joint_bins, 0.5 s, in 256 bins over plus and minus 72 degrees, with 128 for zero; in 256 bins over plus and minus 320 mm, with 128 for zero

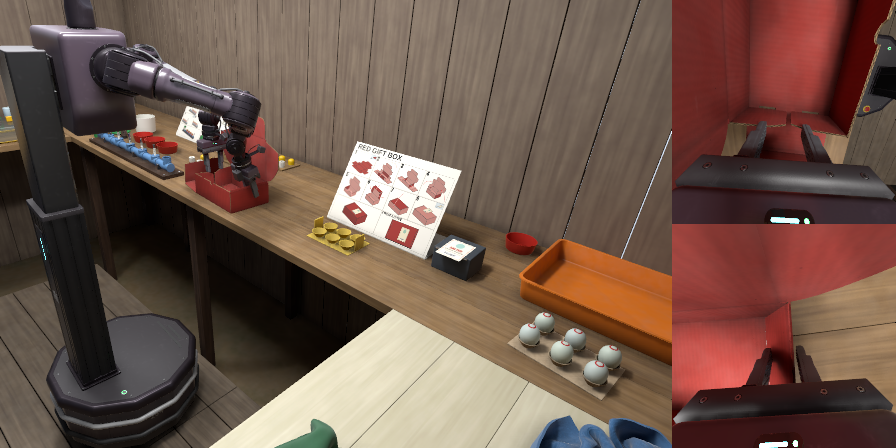R joints 70 39 -100 95 -56 -31 138, 502 -145 57, 30 1 -95, 2 -100 -1, 34. L joints 84 24 -110 87 -66 -6 64, 488 98 90, 4 -1 -100, -100 -3 -4, 49. Torso joints 818. Base. Camera -385 -1446 698, 65 62 -44, 71 -70 6

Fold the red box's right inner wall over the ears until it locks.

125 127 126 122 134 128 122 17 128 128 128 127 128 128 128 118 128 128 128 128
